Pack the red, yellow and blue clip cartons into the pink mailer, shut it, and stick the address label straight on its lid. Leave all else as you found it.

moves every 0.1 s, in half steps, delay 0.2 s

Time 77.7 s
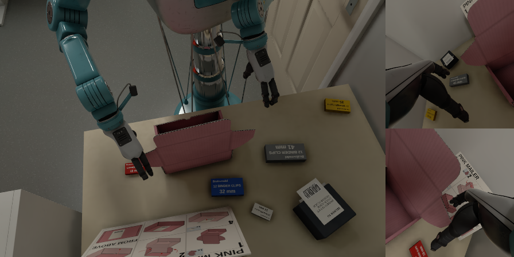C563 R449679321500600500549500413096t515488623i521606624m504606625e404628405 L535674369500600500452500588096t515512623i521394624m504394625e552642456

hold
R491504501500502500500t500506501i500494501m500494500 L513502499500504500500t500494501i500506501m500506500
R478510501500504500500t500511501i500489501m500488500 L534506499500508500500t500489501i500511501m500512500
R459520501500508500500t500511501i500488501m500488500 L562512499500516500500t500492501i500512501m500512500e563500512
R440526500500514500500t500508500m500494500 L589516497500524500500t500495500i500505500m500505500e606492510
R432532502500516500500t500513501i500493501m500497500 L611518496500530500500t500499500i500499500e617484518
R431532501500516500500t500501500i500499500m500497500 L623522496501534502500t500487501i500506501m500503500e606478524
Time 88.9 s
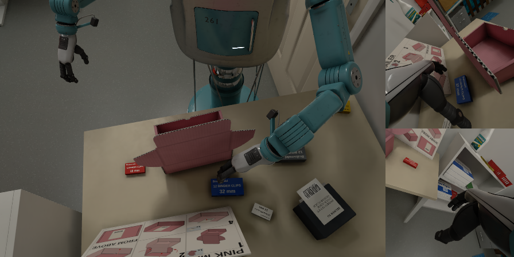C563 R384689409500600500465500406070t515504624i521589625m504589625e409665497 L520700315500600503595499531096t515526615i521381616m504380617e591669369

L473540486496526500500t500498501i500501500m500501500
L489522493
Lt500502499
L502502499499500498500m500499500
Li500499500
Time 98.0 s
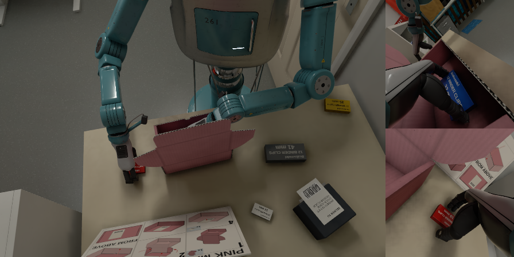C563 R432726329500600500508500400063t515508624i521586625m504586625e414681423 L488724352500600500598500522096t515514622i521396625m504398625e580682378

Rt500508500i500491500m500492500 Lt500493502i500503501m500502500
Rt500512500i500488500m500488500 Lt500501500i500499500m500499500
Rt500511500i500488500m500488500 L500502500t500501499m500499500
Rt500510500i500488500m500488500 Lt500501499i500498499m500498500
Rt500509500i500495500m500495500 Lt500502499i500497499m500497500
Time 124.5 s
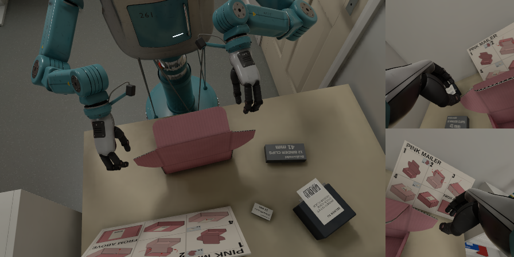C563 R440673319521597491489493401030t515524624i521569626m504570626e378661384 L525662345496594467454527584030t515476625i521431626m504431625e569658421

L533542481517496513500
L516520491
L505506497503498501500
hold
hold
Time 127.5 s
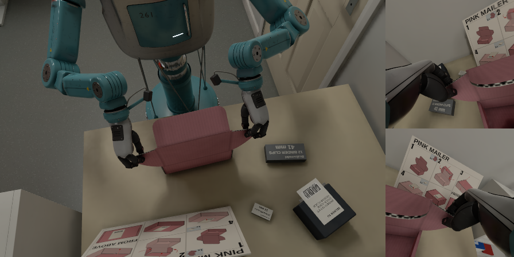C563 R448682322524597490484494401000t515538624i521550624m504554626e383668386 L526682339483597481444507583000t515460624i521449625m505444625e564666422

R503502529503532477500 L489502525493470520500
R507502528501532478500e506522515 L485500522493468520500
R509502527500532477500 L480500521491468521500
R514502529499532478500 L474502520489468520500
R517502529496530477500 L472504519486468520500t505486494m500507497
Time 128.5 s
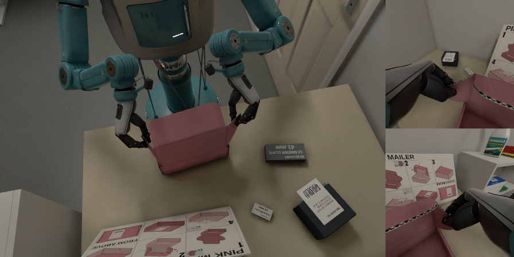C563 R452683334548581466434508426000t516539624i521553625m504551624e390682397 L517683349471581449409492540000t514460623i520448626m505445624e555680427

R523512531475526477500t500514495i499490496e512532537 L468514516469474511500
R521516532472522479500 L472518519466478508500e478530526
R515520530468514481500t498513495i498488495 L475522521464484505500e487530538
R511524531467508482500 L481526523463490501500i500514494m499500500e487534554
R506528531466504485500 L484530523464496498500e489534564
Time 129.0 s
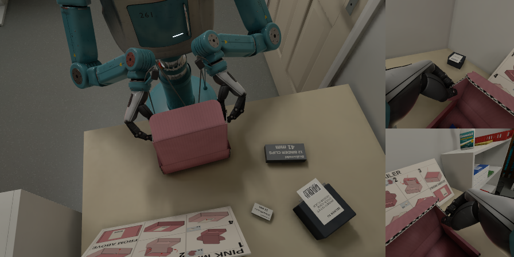C563 R456685341550561439419509442000t518539624i521554625m504552624e392691407 L511685353479561423402491519000t516461624i520447626m505447624e548688434

R505532529465500488500 L485532522465498495500t503484494i500513494
R503534526464498491500i500486494 L489534520465500492500
R502536524465496492500 L490534519465502492500
R501536522466496494500 L492536518465504492500
R502538520468496493500 L494536517467504491500
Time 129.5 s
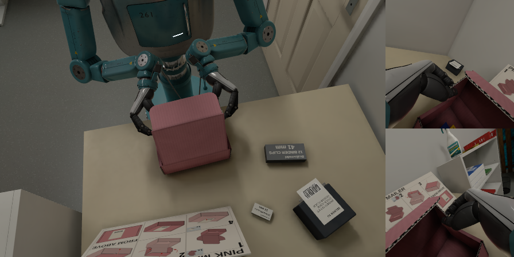C563 R455691347552534422417500445000t517539624i520554625m504552624e385696418 L509692359485534407401500516000t517460624i520446626m504446624e548694448

R503534517472496495500t498512495e485502514 L494534513473504493500t501485495
R503528512477496497500t498509496i500490496m501498499 L494528510478502494500
R504516507487496498500t499503499i500497499m500499500 L496516505488502495500
R505508504495496499500t501500500i500501500m500501500
Rt500499500i500501500m500502500
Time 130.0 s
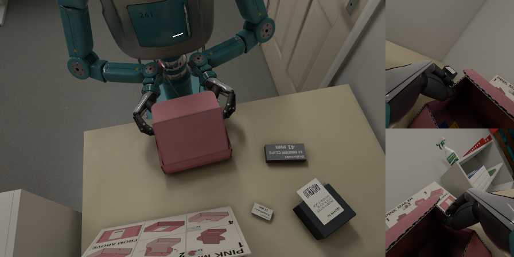C563 R455698351554512417417490445000t517538624i520554625m504552624e382697423 L508699362486511402402510515000t517460624i521446626m504446624e548696454

Rt500499500i500501500m500502500
Rt500498500i500502500m500503500
Rt499494500i500505499m499508500 Lt500486494
Rt499488500i500512499m500513500
Ri501514500m500512501
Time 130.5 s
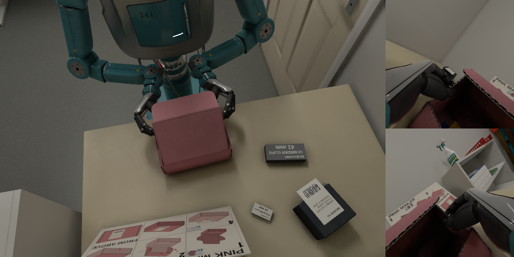C563 R455699351555511417418490444006t517536624i520558625m504556624e381697423 L508699363486510402402511516000t517460624i521446626m504446624e548696454

R502500499t499493501i501512500
Ri501503500 L500502500500502500500
Rt499499500i500498500
Ri500496501 Lt499485494i499515494m501500500
hold
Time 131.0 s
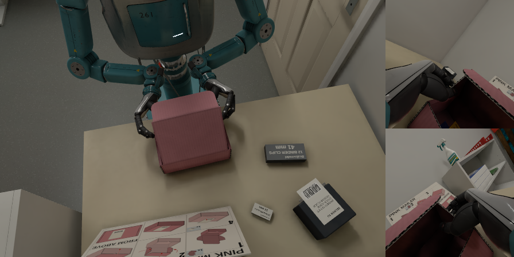C563 R456699351555511417418490444031t515524625i521572625m504569625e382697423 L508699362485510402402510516000t517461624i521446626m504446624e548696454

hold
R490498515
R482496533t500497500i500503499m501503500
R477494544500496504500t500492500i500508499m500509500
R474490543502490508500t500487500i500513500m500514500
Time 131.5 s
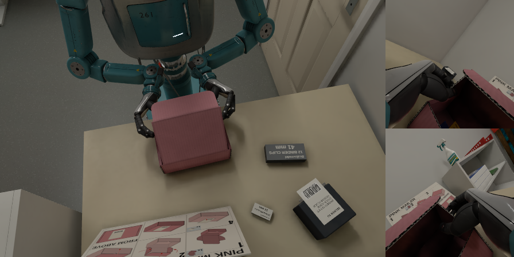C563 R454698353555511417418490444030t515524624i521569626m504569625e379697425 L508699362485510402402510516000t516461624i520446626m505446624e548696454

R474482522504474519500t500483500i500516500m500516500
R476472498505456532500t500482500i500517500m500517500e395440466 Lt499485494
R476466482507446540500t500482500i500517500m500517500e383410446
R476464479508442542500t500487500i500513500m500513500e386390448
R477462481508440542500e399378454 L500502500
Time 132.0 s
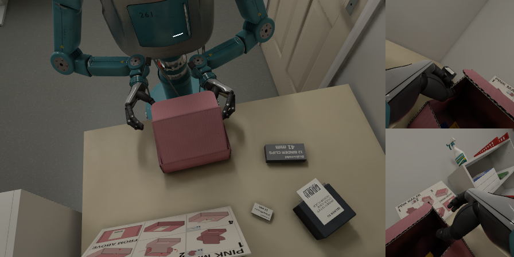C563 R448694359570525433436479426073t515503624i521591625m504591626e358686421 L507699362485510402402510516000t516461624i520446626m505446624e548696454

R477462481509440543500t500497500e415372461
R480464482509442543500e434372467
R482464481508444542500e454378469
R484468481508450534500e474394471
R488472484507458528500e488410472 Lt498486495m499500501
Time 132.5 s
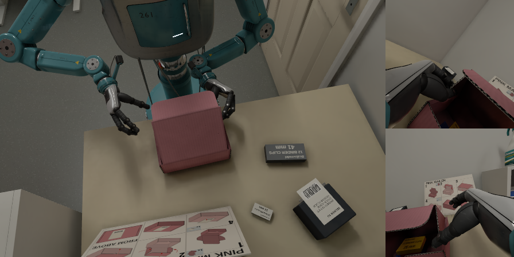C563 R443686356578559477493472404094t515492624i521601625m504601625e338654411 L507699362485510402402511516000t516461624i520446626m505446624e548696454

R491474484506462526500e499414470
R498476485505466529500e512410461
R506476487506468531500e527412454 Li500515494m501503498
R517478490508470534500e542414448
R535478493509476539500e562422439
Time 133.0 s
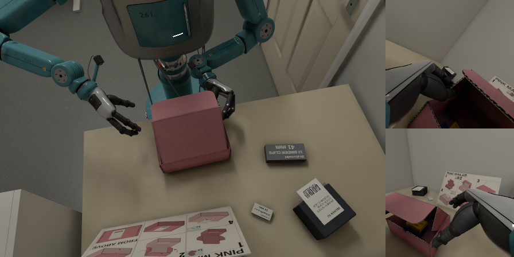C563 R441680354562578507534481408094t515492624i521601625m504601625e339631402 L507699363485510402402510516000t515461624i520447626m504446625e548696454

R555482496510484541500e583432431
R577488501511496542500e607438426
R595492505509506543500e629444427
R612496506505518544500e661448434 Le506496494
R622500508504524542500e685452452
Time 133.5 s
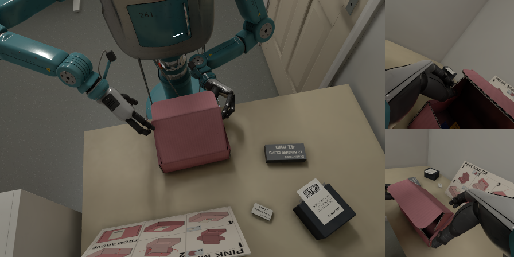C563 R453677353529593523550506413094t515492624i521601625m504601625e363613384 L507699362485510402402510516000t516461624i521447626m505447624e548696453

R626502510503526540500e696462474
R617508511502526536500e683482496
R588516509499520526500
R554524506500512516500 Lt498484494m499500500
R523534503500504507500
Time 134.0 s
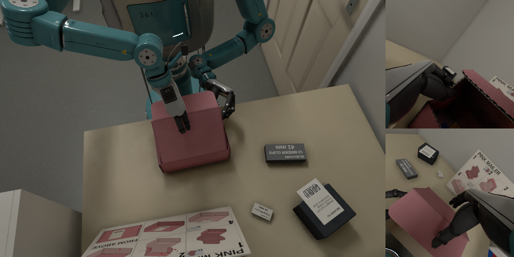C563 R482677355499597524525524406094t515492624i521601625m504601625e409606378 L508699362485510402402510516000t516462624i521447626m505447624e548695453

R507540500498500501500 Lt499490496i499510496
R501540497497500499500 Lt500498499i500502499m501500500
R501534497497500499500 Lt500501500i500499500m501500500
R500532496497500499500 Lt500501500i500499500m501498500
R501526497497500499500 Lt500502500i500498500m500497500
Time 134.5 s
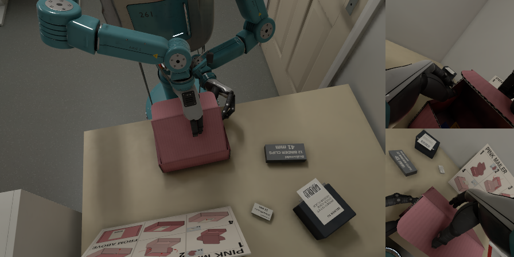C563 R487686355495597524520524405094t515492624i521601625m504601625e415610378 L508699362485511402402510516000t516462624i521447626m504447624e548695453

R501516497t501501500 Lt500502500i500498500m500497500
Rt501502500 Lt500506500i500491500m500493501
Lt499511500i500485499m500487501
Rt501503501 Li500488499
R500502500 Lm499493501
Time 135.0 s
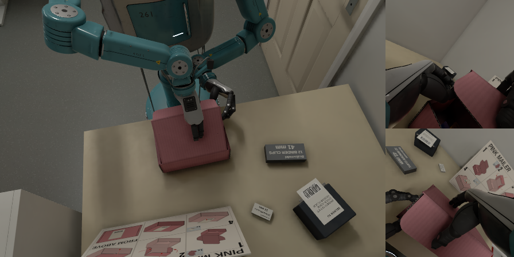C563 R487691355495597522520523405096t515490624i521601625m504601625e416613377 L507699363484510402402511517012t516468624i521440626m505441624e548695453

Rt501504501
Rt501504501
Rt501504501 L503500498m500499500
hold
Ri501500500
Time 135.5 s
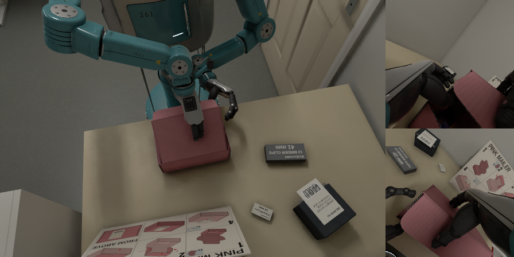C563 R487691355495597522520523405095t515491624i521601625m504601625e416613377 L507699362484510402402511517030t515475624i521430625m504431625e549695453

Rt501504501
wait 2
Rm501500499
hold
L501500513
Rt502504501 L502498531
Ri499499501m499500501 L503496545502504499500
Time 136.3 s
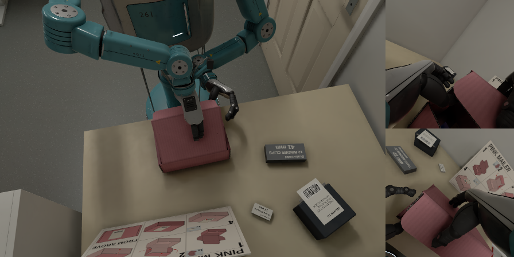C563 R487691355495597522520523405095t515492624i522602625m505602625e416613377 L508699362485510402402511517030t515476624i521430625m504431625e549695454

L504496551504508495500
L508498534508522491500
L517500509515538486500
Rm500499500 L520500491520546483500e599428500
R500502500500500500500 L521500485521548481500e596416495
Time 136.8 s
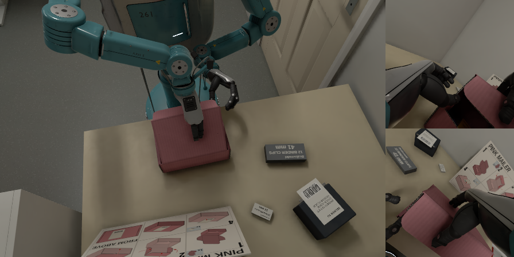C563 R487691355495597522520522405094t515493624i521602626m504602625e416613377 L509698372474516405405514529030t515476624i521430625m504431625e561689461

L520500483521550481500e586408496
L520500483521550481500e575404498
L518500480519548482500
L515504475519542484500
L509508460513528490500
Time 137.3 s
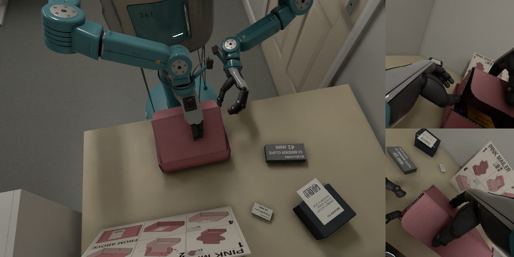C563 R487691355495597522520522405094t515493624i521602626m504602625e415613377 L513700369441540430430519569030t515476624i521430625m504431625e582666459

L503512445
Ri501498500 L499520450502504499500
L500528468
Rt501504501 L503532485e482532506
L504534495e482536517
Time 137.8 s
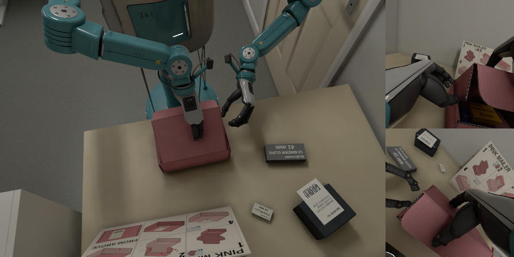C563 R487691355495597522520522405094t515493624i521601626m504602625e415613377 L514703360433549444445517582030t515476624i521430625m504431625e582664454

Re503494501 L503528501e486526515
Rm501499500 Lt493501500
L499514498t489502501
Ri499498501m500498500 Lt488503501
Lt486503501
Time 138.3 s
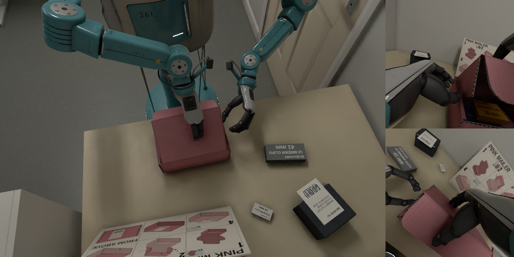C563 R487691355495598522520522405093t515494624i522602625m504602625e416613377 L515707358432548444445517582029t524474624i521430625m504431625e579669457

R501504497496500498500t500506501i499495501 Lt484503500
R500514496484502496500t500508502i500494501m500497501 Lt482504500
R500522496474504494500e502508499 Lt481504499
R500526496472504495500t500506501e500522496 Lt479504499
R500526493474502494500e504528495 Lt479504499
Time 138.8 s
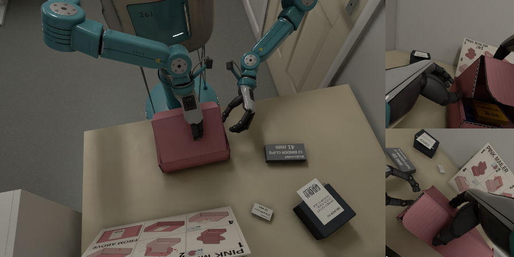C563 R487692354497599514520514403088t515496625i521598626m504600626e416613377 L515707358432548444445517582029t522474624i521430625m504431625e579669456

R501526497474500494500i500499500e502528496 Lt478504499
R499526503474500494500i500499500e500534496 Lt477505498
R498528508474500494500t501505500i500498500m500499499e501548495 Lt477505498
R498524504482502497500i500499500e500540496 Lt476505498
Ri500498500 Lt476505498
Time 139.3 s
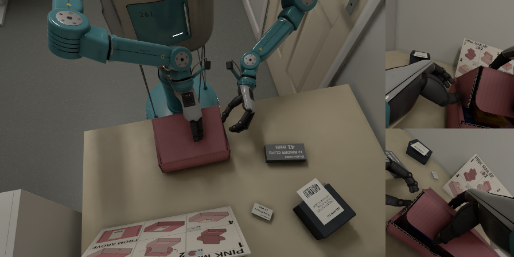C563 R487698354502600491519490402084t515498625i521596626m504599626e416621376 L514706358432547444445517582029t520474624i521430625m504431625e579669456

R501506497497500499500t500505500i500496500m500498500 Lt475506497
Lt474506497
Rt501506500i500495500m500498500 Lt474506497
R501502497t501506501m500497501 L501502497500500500500t474506497
Rt501507501i500494501 Lt473506497
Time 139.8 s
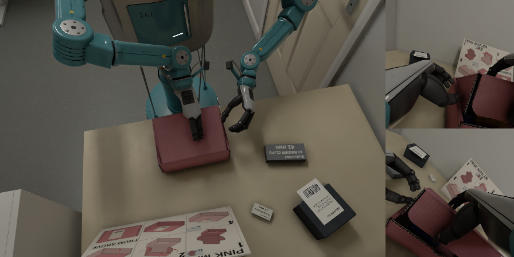C563 R487700355504599484519484403082t515499624i521595626m504597625e416624376 L514706358432547444445517582029t518474624i521430625m504431625e579669456

hold
Lt481505497
Lt482505497
R502504499500500500500 Lt484505498
R499514505492500498500e502522499 Lt485505498
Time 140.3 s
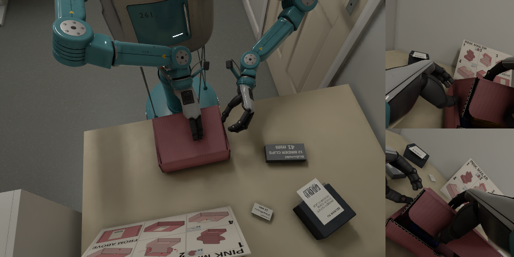C563 R487700355503599484519484403079t515501625i521594626m504596626e416624376 L513704357431546444445516582031t511476624i521430625m504431625e579669456

R498524513483500498500e504542500 L506516503t486505499
R498522513486500499500i499494500m500497499e503536501 Lt487505499
Lt487505499
Lt488505499
Lt488505499
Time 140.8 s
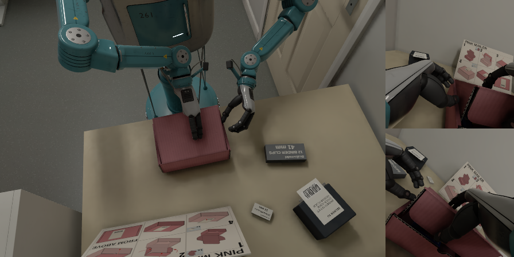C563 R487702356505597474518474405079t515502625i521596625m504597625e416629376 L514705357431546444445516582031t512477624i521430625m504431625e579669456

Lt489505499
hold
Rt500504500i500492501 Lt489504499
R501506502504500500500 Lt490504499
R502506499510500501500
R502508499514500504500t500502500i500496501m500498500 Lt491504500
R500510500516500504500t500501500i500499500m500500501
R499510503518500503500t500499500i500501500m500501500 L501504502
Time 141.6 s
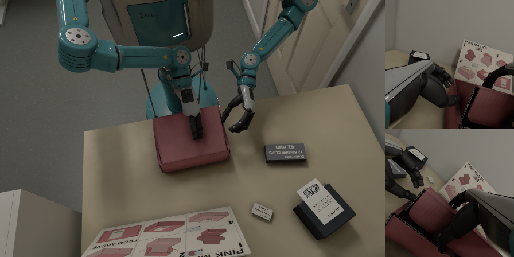C563 R487702356504597477518477404079t515502625i521595625m504596625e416629376 L514705357431546444445517582031t514476624i521430625m504431625e579669456

R498508508518500503500i500502500m500502500 L501486502t491504500
R498506513518500503500t500500501i500502500m500501500 L507470505t492504500
R497506515518500503500t500499501i500502501m500501501 L526458513t498502500
R496504516518500503500t500492500i500506500m500504501 L543458514501500497500t506498500
R497504515518500503500t501490498i500506499m500504501 L555466507500498493500t508496500
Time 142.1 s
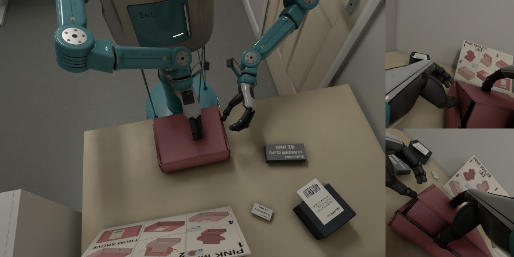C563 R486703358502599490519490402088t515499625i521601624m504603624e414629375 L515701358432547444445517582034t506480625i521430625m504431625e582664457

R497506511517500502500 L563478482498496485500
R497508506517500502500 L569496448498492473500t503498500
R498512504518500503500i500499500m501496502e497498499 L573510423498488464500e496494458
R499512503518500503500t500499500i500498501m500494502 L573516414497488460500e490502448
R499512503518500503500m500493503 L574516413497488460500e487506445
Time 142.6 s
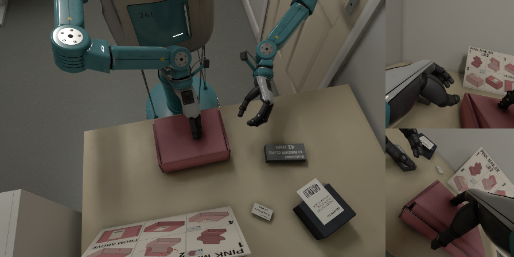C563 R486703361500600503519503402096t515489623i521608623m504612624e413628375 L532696353442556441444525579031t514476625i521430625m504431625e586657456

R499514503518500503500m500492502 L574516413497486460500
R501514502515500503500m500490502 L574516413499486459500
R499512503i500499500 L574518413498486457500
R499504505m500491502 L571516415497486460500
R499488505m500490502 L563516422498488464500e464512438
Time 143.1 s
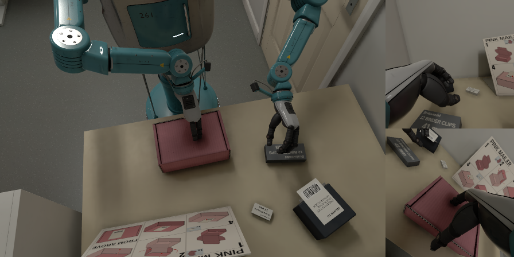C563 R486704361498599513518514403096t515488623i521606624m504610625e413629375 L553700329472571435449547572031t514476625i521430625m504431625e580659441

R494472501504494500500 L552514438499490470500
R485458490502486499500m500499500 L537510456499492478500
R467464480498472497500m500505499 L523508473498494485500
R450480466495454496500m500506499
R437490460494442494500t500504501i500490501m500498499e400486498 L501502497
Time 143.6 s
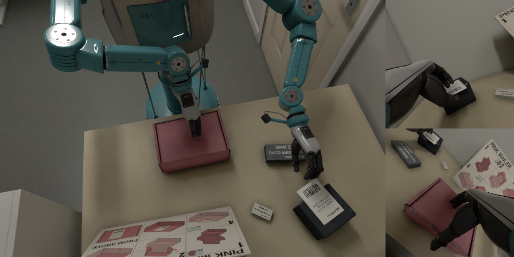C563 R484698361497599515526515405096t515488623i521606624m504601626e406625374 L568704312498574432458561567031t514476625i521430625m504431625e572662429

R432494459493440492500m500496499e395486506
R431494457493438492500t500505501i500492501m500496500
R432498459494438494500t500506500i500493500m500495500
R434498458494440494500t499506500i500494500m500495500
R437496460493444495500t499505500i500495500m500495500
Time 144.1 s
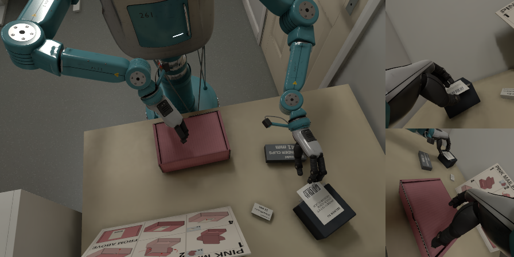C563 R468695351497600508567508426091t516492624i521596625m504601625e385622375 L568704311500573432459562567031t514476625i521430625m504431625e572662428

R448494466493452495500t500505500i500494500m500495500
R463496475495464496500t500505500i500494500m500495500
R478500485498478497500t500505500i500494500m500495500
R490500494t500505500i500494500m500495500
Rt500505500i500495500m500495500
